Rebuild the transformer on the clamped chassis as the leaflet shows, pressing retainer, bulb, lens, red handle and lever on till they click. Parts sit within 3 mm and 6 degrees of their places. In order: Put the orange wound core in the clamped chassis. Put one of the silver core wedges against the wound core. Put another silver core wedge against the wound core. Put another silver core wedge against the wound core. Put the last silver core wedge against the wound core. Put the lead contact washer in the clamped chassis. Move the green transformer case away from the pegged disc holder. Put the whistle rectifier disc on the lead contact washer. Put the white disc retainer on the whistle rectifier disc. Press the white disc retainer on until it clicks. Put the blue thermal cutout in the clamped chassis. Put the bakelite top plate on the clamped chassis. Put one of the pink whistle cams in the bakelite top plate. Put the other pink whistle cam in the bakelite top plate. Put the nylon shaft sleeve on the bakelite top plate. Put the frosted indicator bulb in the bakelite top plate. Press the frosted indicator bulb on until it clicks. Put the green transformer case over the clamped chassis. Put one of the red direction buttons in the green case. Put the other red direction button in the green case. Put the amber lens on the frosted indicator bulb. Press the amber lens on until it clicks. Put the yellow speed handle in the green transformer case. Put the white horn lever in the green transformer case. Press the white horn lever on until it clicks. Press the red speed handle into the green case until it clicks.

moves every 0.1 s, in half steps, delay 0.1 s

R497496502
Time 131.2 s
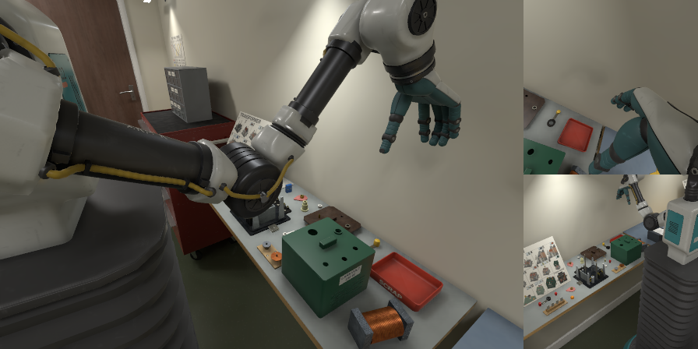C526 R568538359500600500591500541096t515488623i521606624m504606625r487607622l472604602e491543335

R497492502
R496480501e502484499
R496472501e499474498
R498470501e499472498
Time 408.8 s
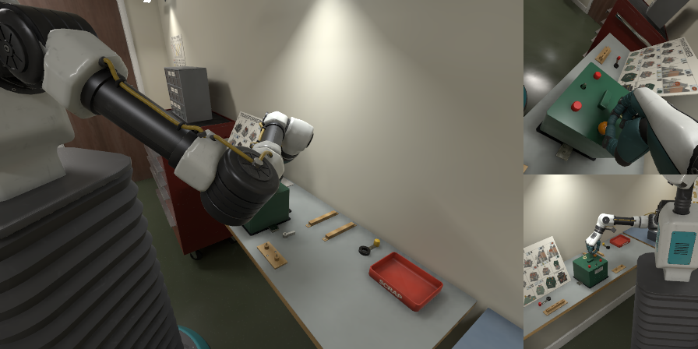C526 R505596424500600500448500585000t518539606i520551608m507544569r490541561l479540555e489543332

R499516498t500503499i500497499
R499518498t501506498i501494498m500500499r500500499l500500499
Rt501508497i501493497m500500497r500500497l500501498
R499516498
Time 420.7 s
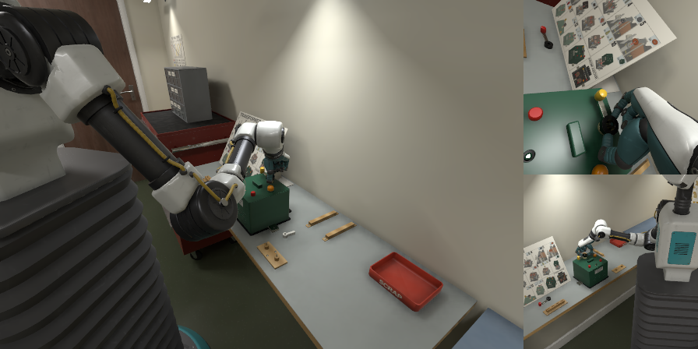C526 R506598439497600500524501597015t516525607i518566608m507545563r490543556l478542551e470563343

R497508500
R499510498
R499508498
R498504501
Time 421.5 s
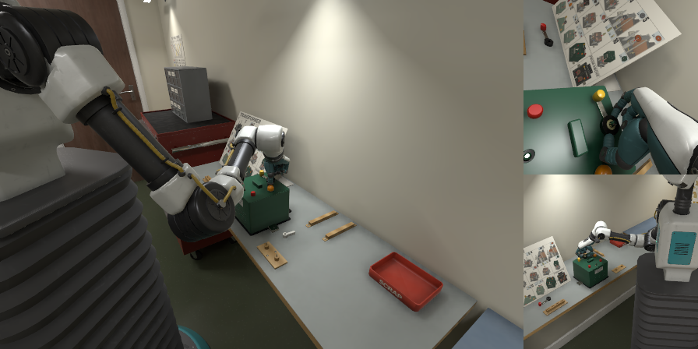C526 R506600439497600500525501597015t515526607i518566608m507545563r490543556l478542551e469564344

R497500500500516500500
R497500500500516500500t505519491i503480489
hold
hold
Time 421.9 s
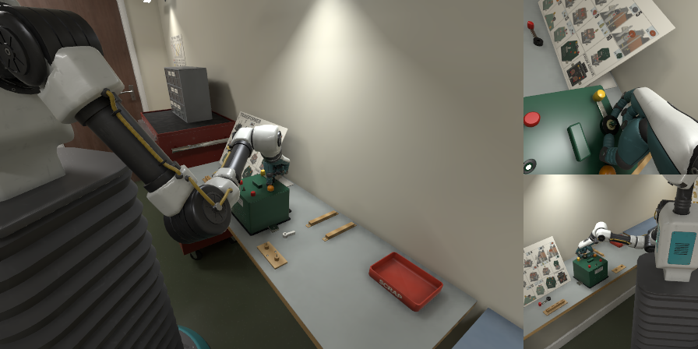C526 R506600439497600501534500594015t516526607i518566608m507545563r490543556l478542551e467565344

hold
hold
R497500500498498501500
R497500500498494501500
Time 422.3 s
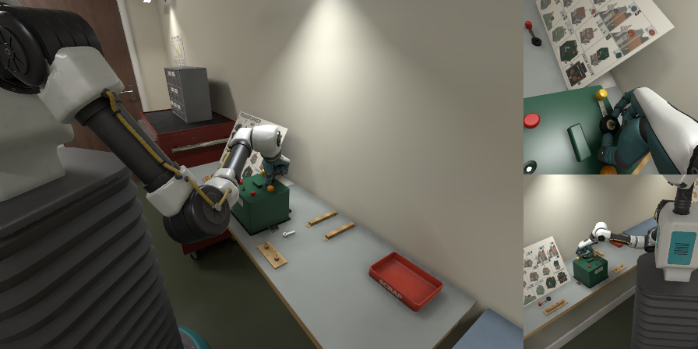C526 R506600439497600500534501594015t517525607i517566608m507545563r490543556l478542551e467565344

R498500501499490498500
R498500501499490498500
R500500500500494500500
hold
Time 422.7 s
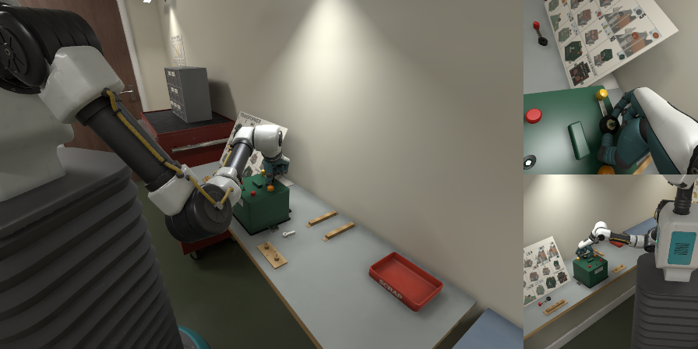C526 R506600439497600500529501596015t518525607i517566608m507545563r490543556l478542551e468564344

hold
R497500500
hold
R497500500500496500500
R497498500500490500500
R498498501500490500500
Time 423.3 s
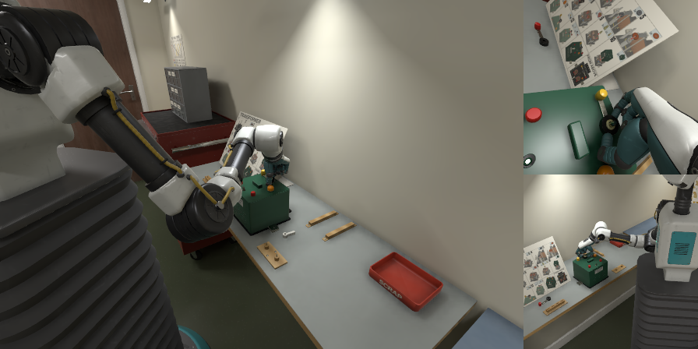C526 R506600439497600500528501596015t518525607i517566608m507545563r490543556l478542551e468564344

R498498501
R498498501500498500500
hold
hold
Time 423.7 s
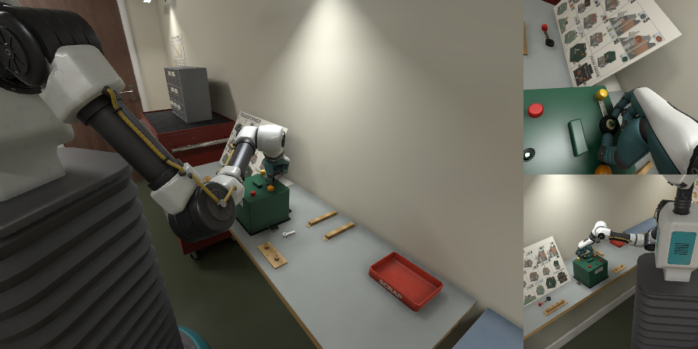C526 R506600439497600500523501597015t518525607i517566608m507545563r490543556l478542551e470563343

R497496500t501515494i503485493
R497492500t500505498i501494498
R498492501t500499500i500501500
R498492501t500496501i499503500
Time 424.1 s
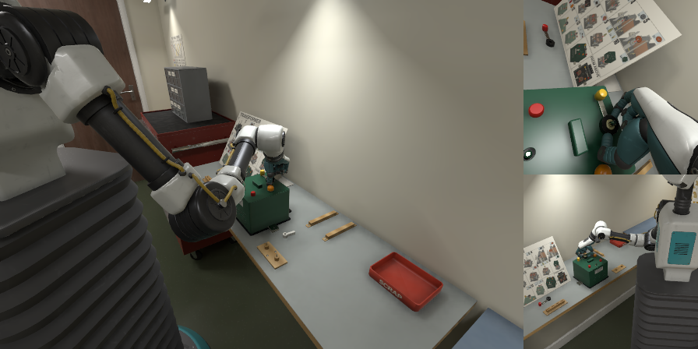C526 R506600439497600500523501597016t518525607i518567608m507545563r490543556l478542551e470563343

R498490501t499494501i499505500
R500482500t499494499i499506499m500499505r500498504l500498504
R507470503500498500500t499499498m500498507r500499503l500499503
R517460503500494500500t500501499i500502500m500499507r500498506l501498506
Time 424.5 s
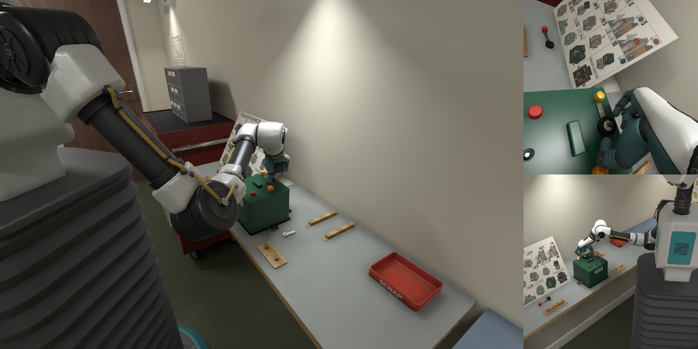C526 R506598439497600500523501597024t517519607i517572608m507544566r490542558l478541553e471563343

R535466495500484500500m500500506r500500504l501500503
R555480478500474497500t501505500i501494500m500501505r500499506l501499505
R567500450500466497500t500507500i500498499
R570512423502462499500t500508498i501493497m500500499r500499501l500500501
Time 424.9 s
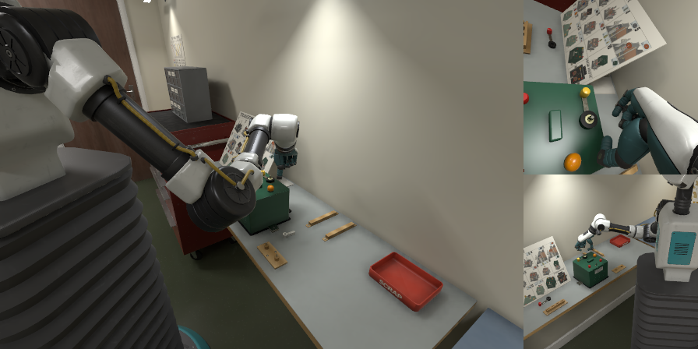C526 R515593436498600500510500600019t517523606i517570608m507543574r490541565l479539558e479556342

R568518405502460499500t500502500i500495500m499500500r500500501l500500501
R564518400502460499500i500496501
R550528408502462499500t500500501i500497502m500500501
R532540421502466499500t500502500i500497500
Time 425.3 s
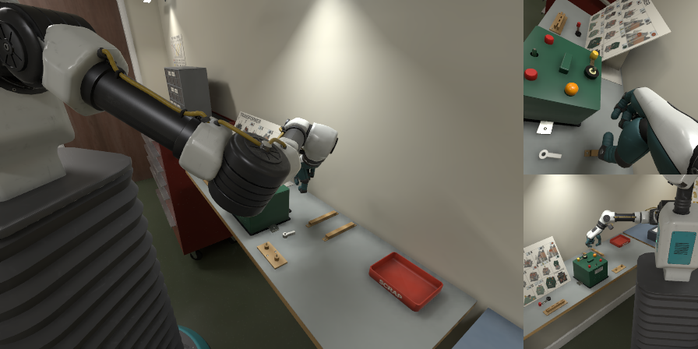C526 R530598415499600500479500598012t517527607i517565608m506543574r490540566l479539560e494533328

R500562441500474500500t500504500
R472580461499480498500t501507498i501493497m500500499r500500499l500500499
R449590477499486498500t500502500i500499500m500500501r499500500l500499500
R445588485499490498500t501504498i501496498m500500499r500500499l500500499
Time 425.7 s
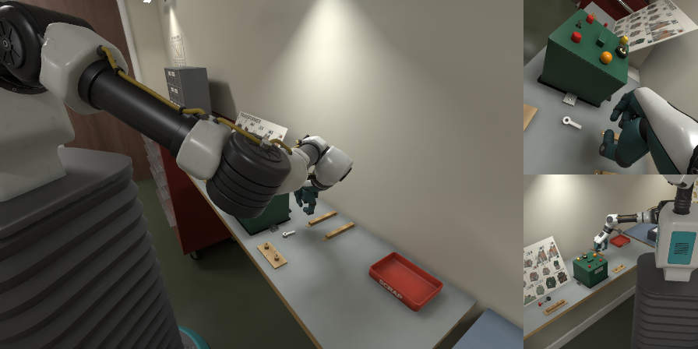C526 R527614406500600500464500593004t518533606i518560607m506543573r490540566l479539559e491538326

R454570491500494500500t500498501i499503501m500500501r500500501l501500500
R469546495500496500500
R486520498
R494506499
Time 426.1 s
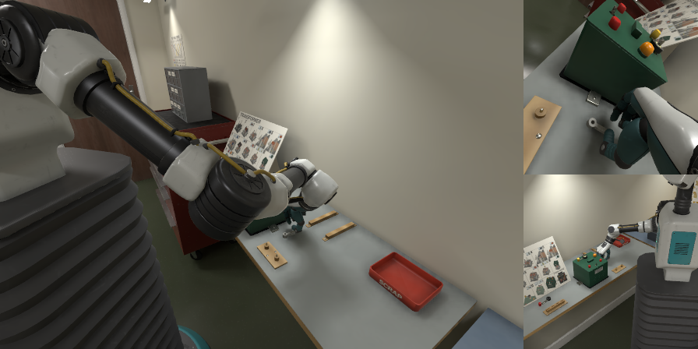C526 R520625405500600500461500592006t518531606i518563607m506543574r490540566l479539559e486545327

hold
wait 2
R497502502
R495512503500498500500
R495524503
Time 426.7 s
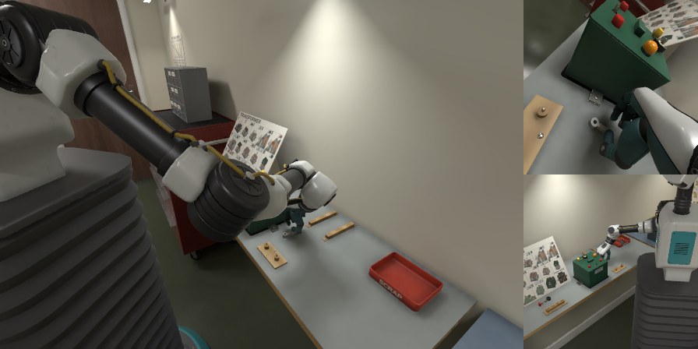C526 R520625405500600500461500592007t518531606i518563607m506543574r490540566l479539559e485546327

R497530502t500505500i501495500
R498526501
R497518500i501495500
Ri500495500
